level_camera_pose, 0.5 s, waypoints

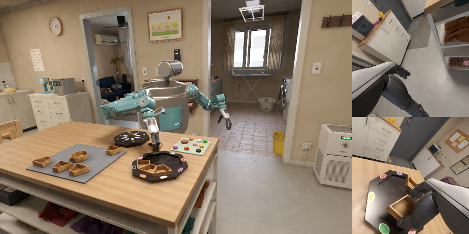R -120 402 885, -1 100 2, 24 2 -97, 54, tips 15 10 124, 21 79 125, 4 79 125. L 367 522 1491, -9 98 17, -47 -19 86, 96, tips 15 12 123, 21 -106 124, 4 -106 125. Base. Camera 1337, -1 28 96, 100 4 0
R470600471499600502524502403054t500500500i500500500m500500500 L592630623491598517453481586096t500500500i500500500m500500500 B500500500

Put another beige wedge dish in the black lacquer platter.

R472603470500600501525501403039t501513499i500491499m500494499
